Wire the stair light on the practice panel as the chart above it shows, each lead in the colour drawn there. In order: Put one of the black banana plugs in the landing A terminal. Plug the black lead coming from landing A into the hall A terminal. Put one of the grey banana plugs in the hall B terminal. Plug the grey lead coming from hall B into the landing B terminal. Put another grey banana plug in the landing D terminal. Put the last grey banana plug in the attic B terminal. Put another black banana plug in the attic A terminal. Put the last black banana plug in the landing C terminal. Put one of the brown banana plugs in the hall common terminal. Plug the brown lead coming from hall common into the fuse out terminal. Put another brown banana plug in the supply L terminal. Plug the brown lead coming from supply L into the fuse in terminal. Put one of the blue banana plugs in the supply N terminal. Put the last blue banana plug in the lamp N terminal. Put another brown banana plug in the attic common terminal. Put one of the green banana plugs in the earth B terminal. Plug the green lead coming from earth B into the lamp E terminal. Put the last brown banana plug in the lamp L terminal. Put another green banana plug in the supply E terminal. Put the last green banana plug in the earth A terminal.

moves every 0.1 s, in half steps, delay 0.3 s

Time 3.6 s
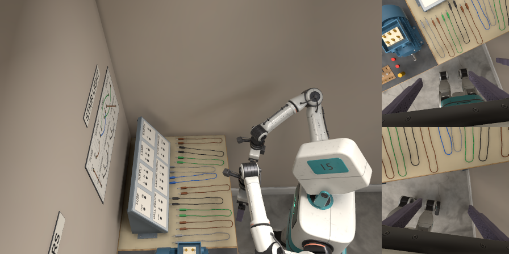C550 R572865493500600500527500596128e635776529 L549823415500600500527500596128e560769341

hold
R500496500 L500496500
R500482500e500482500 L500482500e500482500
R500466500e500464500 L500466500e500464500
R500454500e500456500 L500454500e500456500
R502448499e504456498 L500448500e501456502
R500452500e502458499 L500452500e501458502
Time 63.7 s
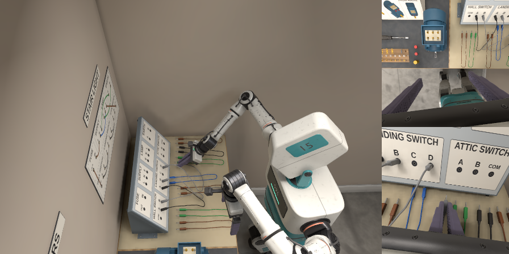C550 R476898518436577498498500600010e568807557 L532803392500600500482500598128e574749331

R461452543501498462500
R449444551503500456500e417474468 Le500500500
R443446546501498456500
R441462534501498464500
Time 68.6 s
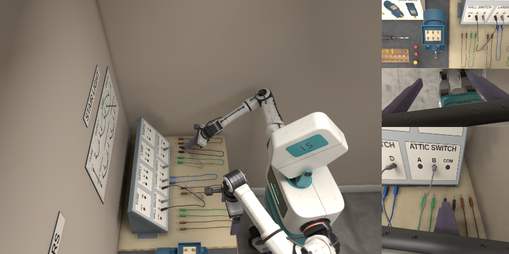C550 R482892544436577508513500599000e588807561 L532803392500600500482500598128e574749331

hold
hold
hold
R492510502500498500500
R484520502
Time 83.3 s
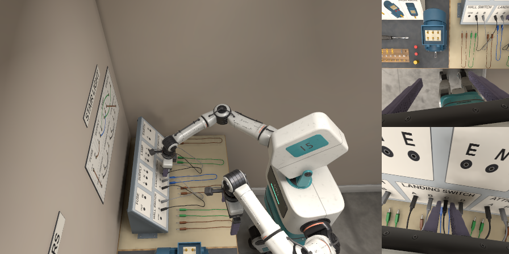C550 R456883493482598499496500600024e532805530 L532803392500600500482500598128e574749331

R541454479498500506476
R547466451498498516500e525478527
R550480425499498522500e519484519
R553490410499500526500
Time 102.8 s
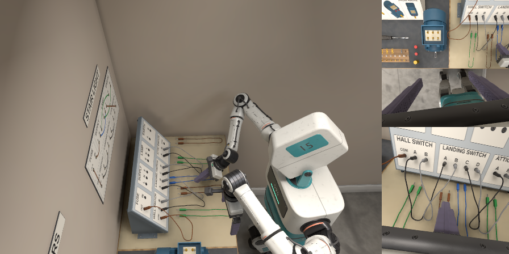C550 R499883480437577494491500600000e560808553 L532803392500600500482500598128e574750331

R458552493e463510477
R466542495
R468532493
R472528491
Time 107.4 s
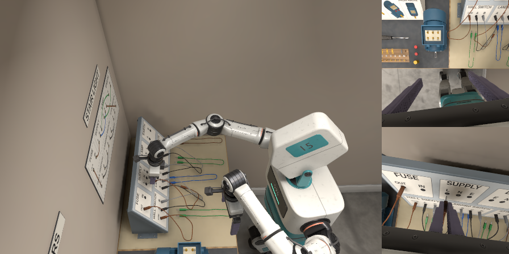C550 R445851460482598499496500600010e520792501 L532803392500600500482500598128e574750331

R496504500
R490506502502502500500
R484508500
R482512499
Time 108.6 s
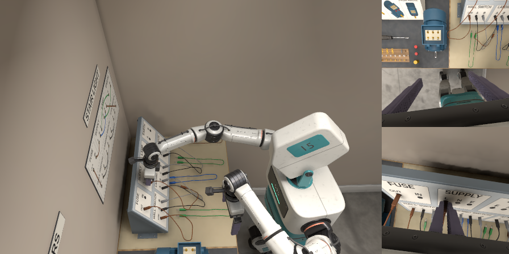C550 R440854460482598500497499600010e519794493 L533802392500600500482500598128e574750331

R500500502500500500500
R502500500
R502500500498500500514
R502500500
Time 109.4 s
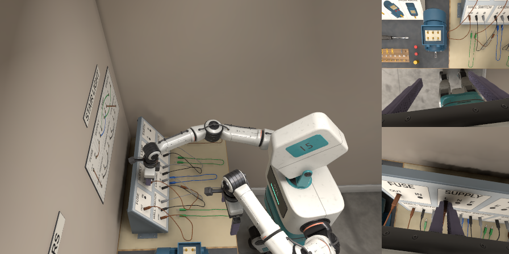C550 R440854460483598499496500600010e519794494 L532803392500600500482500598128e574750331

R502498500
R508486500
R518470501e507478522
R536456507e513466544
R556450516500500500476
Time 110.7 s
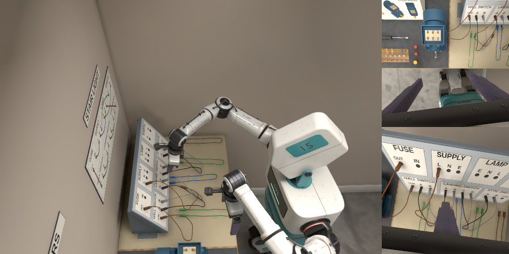C550 R469843472478598500497499600000e533788528 L532803392500600500482500598128e574750331

R567568532499500520500
R547588521499500526500
R528600509499500528500
R512602502499500530500
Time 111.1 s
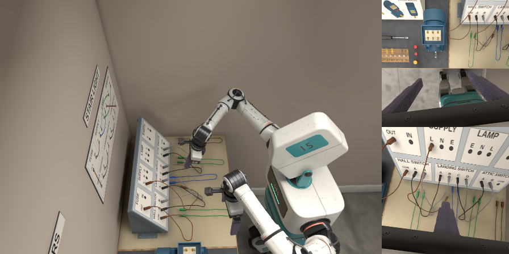C550 R489849482468595499497500600000e550793546 L532803392500600500482500598128e574750331

R492602498499500532500
R474598497499500528500
R460588497501500518500e465526481
R454576499500500508529e459518475
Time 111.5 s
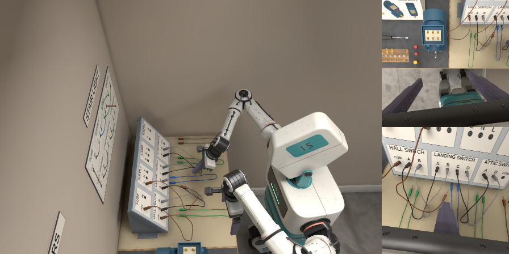C550 R496871484448585499497500600000e561803554 L532802392500600500482500598128e574750331

R462554499
R476532501
R488514500
hold
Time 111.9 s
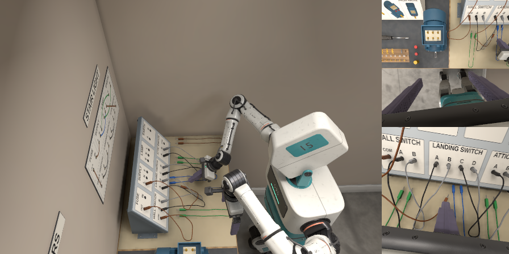C550 R489890484437577498498500600000e555809550 L532802392500600500482500598128e574749331

hold
hold
hold
hold
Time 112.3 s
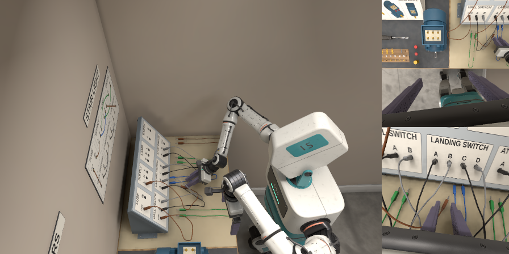C550 R486895484436577498498500600029e552810548 L532803392500600500482500598128e574749331

R492508500
R482520501500498500500
R478530499500498502500
R478536499500498502500
R484534498
R490526500
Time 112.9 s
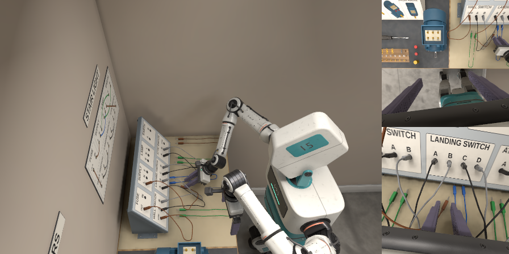C550 R483898484436577498497500600029e550812547 L532803392500600500482500598128e574749331

R496514500
hold
hold
R500500500500500500471
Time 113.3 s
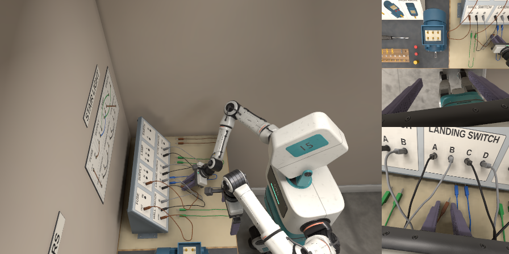C550 R480904483436577497496500600029e548814545 L532803392500600500482500598128e574749331

hold
hold
hold
hold
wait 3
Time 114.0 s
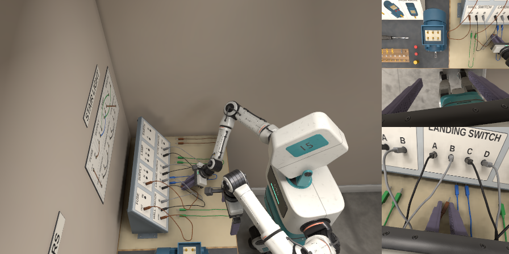C550 R480904483436576497496500600010e548814545 L532803392500600500482500598128e574749331

hold
R506486500
R512468502
R530446501
R548432501e535472527
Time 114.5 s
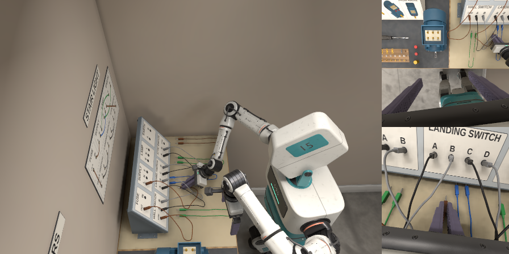C550 R480904483436577497496500600010e548814545 L532803392500600500482500598128e574749331

R560422502500500496500
R564414502500500492500
R562410502502500484500
R554408502501500478500
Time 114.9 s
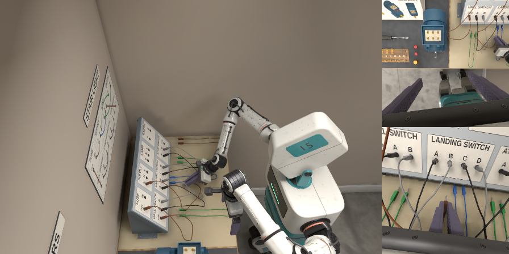C550 R487894484436577497496500600010e554810549 L532803392500600500482500598128e574750331

R532402501501500472500
R510398500503500470500
R488398490501500470500
R471402481499502472500e443450468
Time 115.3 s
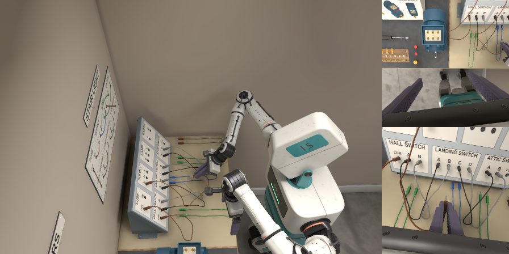C550 R501871485446584497496501600010e564803555 L532803392500600500482500598128e574750331

R453418461495502476500
R438440442491504480500
R428464428490506484500
R424478422488506490500
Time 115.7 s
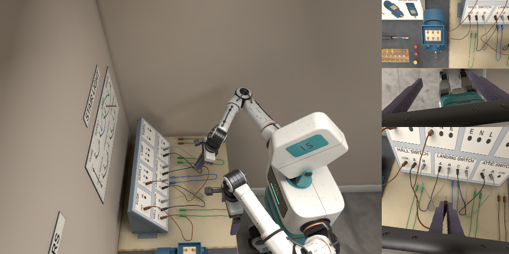C550 R497850482466594498497501600010e552793548 L532802392500600500482500598128e574749331

R424484420488506492500
R422486422488506492500e444484424
R420492422488506494500e448488417
R416498424490504496500e452498413
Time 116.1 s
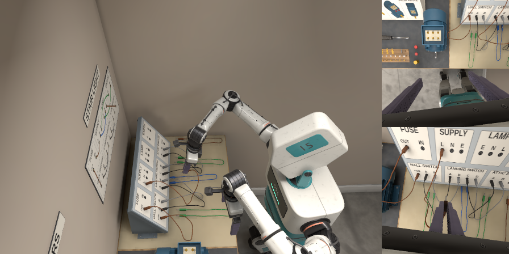C550 R484842468477597492501508600010e539789536 L532803392500600500482500598128e574749331

R416516436494504498500e456512413
R417534448496502500500e464518417
R425540466e474522431
R437536482e482520444
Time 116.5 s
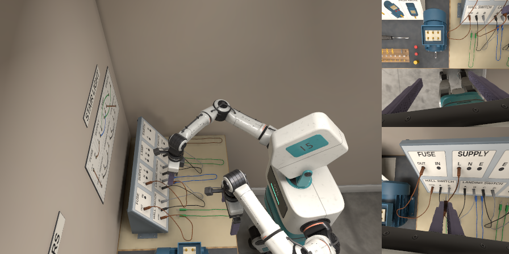C550 R466840451483597485505516599010e527786517 L532803392500600500482500598128e574750331

R452528491e489516458
R466520497e493512470
R482512501e498506486
hold
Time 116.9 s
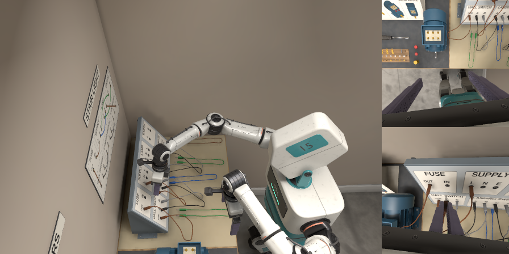C550 R450848442484597483506518598010e520791498 L532803392500600500482500598128e574749331

hold
hold
R496502502500502500500
R492504502
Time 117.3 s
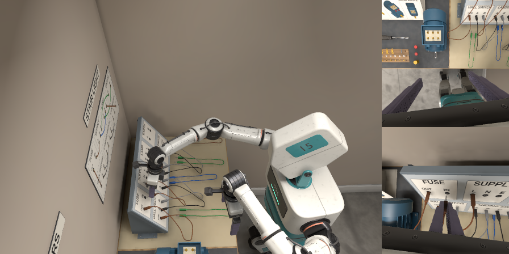C550 R446850442483597483506518598010e519792496 L532803392500600500482500598128e574750331

R488508500500502498500
R482510501
R480512499
R478512501502500502500
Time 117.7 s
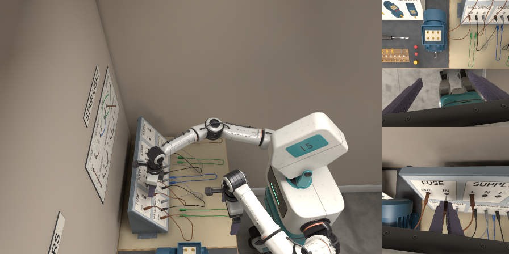C550 R446851442483597483507518598010e519792495 L532803392500600500482500598128e574750331

R476516501502500506500
R476516501500500508500
R478514501
hold
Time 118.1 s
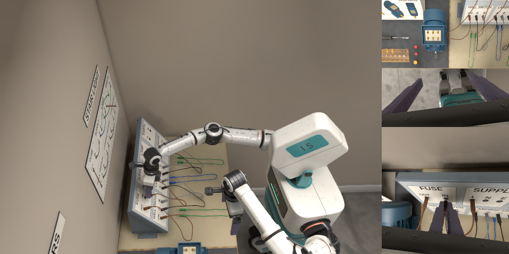C550 R442853442484597484507518598010e518794489 L532802392500600500482500598128e574750331

hold
R492504502500502502500
R502500502500502500500
R502498502
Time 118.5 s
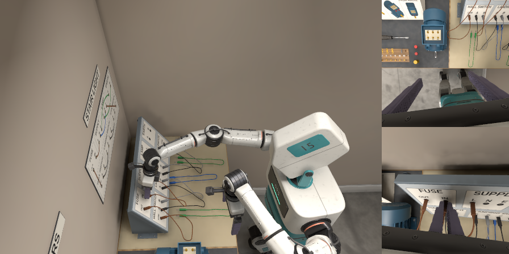C550 R441854442482597484507518598010e518795487 L533802392500600500482500598128e574750331

R502498502500500498514
hold
hold
hold
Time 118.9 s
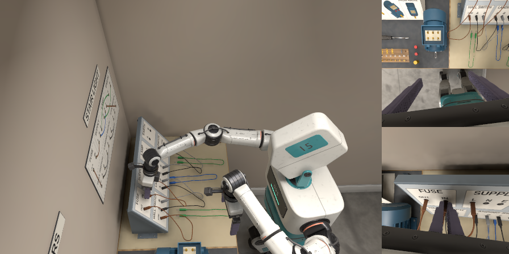C550 R441854442482597484508518598010e518795489 L532803392500600500482500598128e574750331

hold
hold
R502498500
R510488502
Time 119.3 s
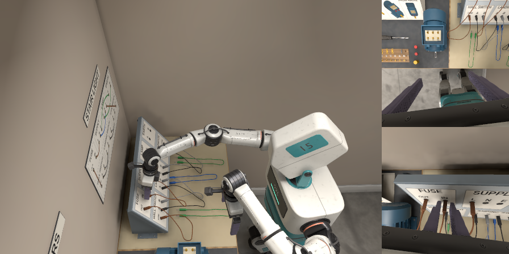C550 R441853442483597484508518598024e518795488 L532802392500600500482500598128e574750331

R518474503
R536458511
R553450521500500502476
R569460538502500502500e527468593
R582476554504500504500
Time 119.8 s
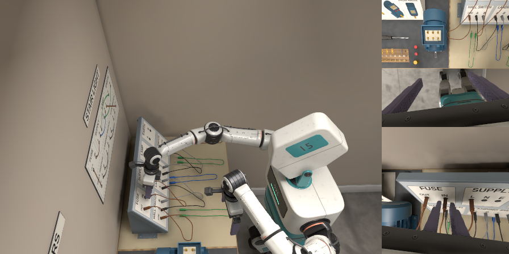C550 R443851442483597484508518598024e519793491 L532803392500600500482500598128e574750331

R582494570510498512500
R574510580515498520500
R568522584517500524500
R562532584519500525500
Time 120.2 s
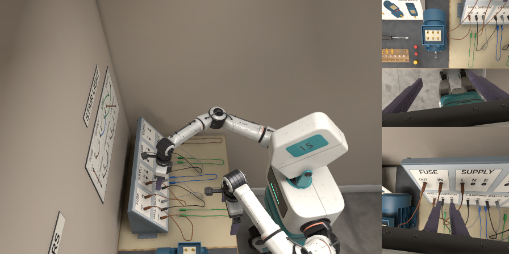C550 R457842450480597486507516598013e524787511 L532803392500600500482500598128e574750331

R554548578517500528500
R544566571511500528500
R534580559507500528500
R525588549505500528500
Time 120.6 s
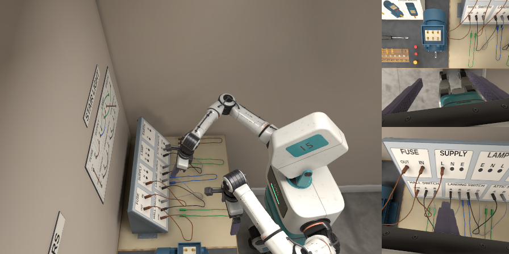C550 R472846468462592497505505600000e537789534 L532803392500600500482500598128e574750331

R521592545503500526500e553540543
R517592544501500524500e547536533
R501590536501498522500e526534517 Le500502502
R483588526500498516500
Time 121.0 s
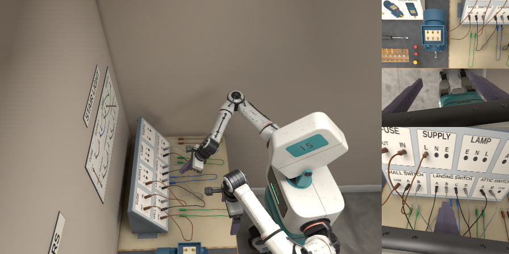C550 R480863482442582503505500600000e551799547 L532803392500600500482500598128e574750331

R462580517500500508500
R450570507500500502524
R458548503
R474528501
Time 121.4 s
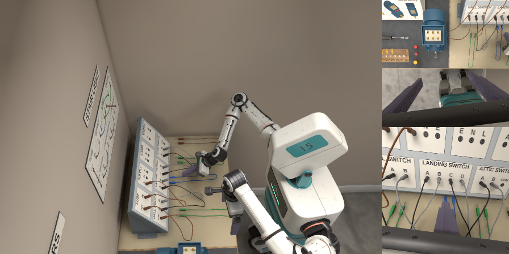C550 R481883489430572502504501600000e557807551 L532802392500600500482500598128e574750331

R488512500
hold
hold
hold
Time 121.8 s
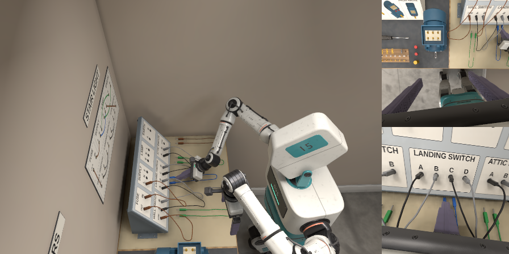C550 R472895491430571502504500600001e550810547 L532803392500600500482500598128e574750331

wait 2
R490510500
R480522501
R474530501
R470532499500498500500
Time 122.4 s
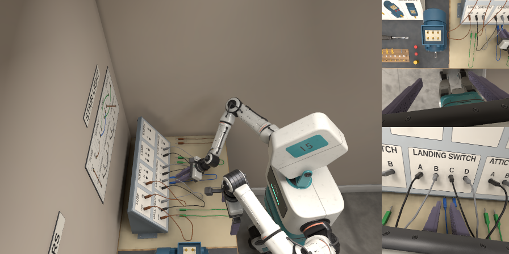C550 R472895490430571502504501600024e550810547 L532803392500600500482500598128e574750331

R474530501
R480524501
R490514500
hold
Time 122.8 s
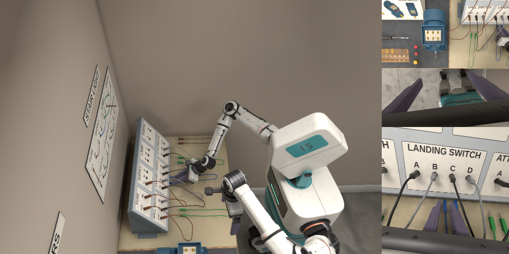C550 R466901491430571502503500600024e546813544 L532803392500600500482500598128e574750331

hold
R500498500500500500476
hold
hold
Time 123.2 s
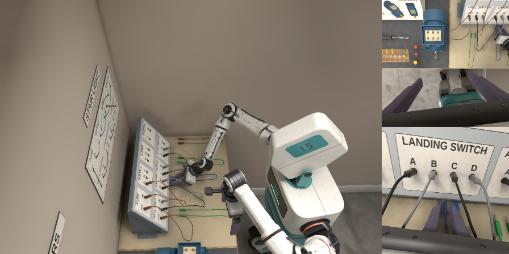C550 R464904491430571502503501600024e545814542 L532803392500600500482500598128e574750331

hold
hold
hold
hold
hold
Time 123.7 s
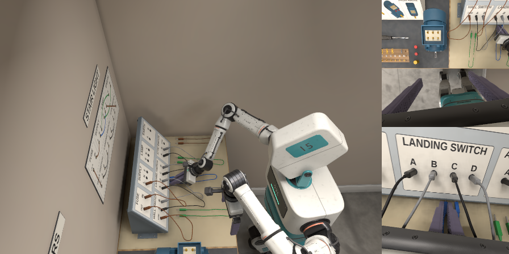C550 R464904491430571502503501600010e545814542 L532803392500600500482500598128e574750331

R516494500e504492504
R534486501
R558470502
R576454500
R580434496
R574418492502500498500
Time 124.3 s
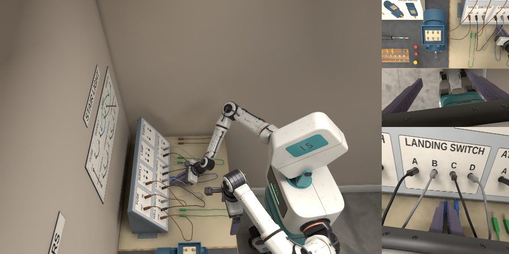C550 R467903491430571502503501600010e546813544 L532803392500600500482500598128e574749331

R548406483502500492500
R521400471500500484500e500462504
R499400462499500478500
R485398456499500474500
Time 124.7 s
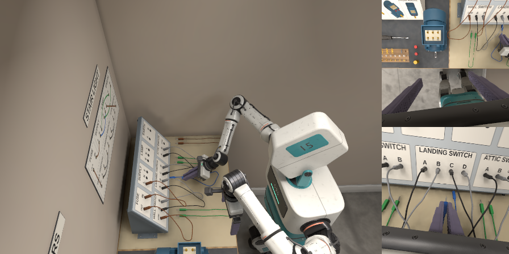C550 R486886490431572502503500600010e559808553 L532803392500600500482500598128e574750331

R481398455499500474500
R477398457499500474500
R463404463499498472500
R449414469499496470500e446448441
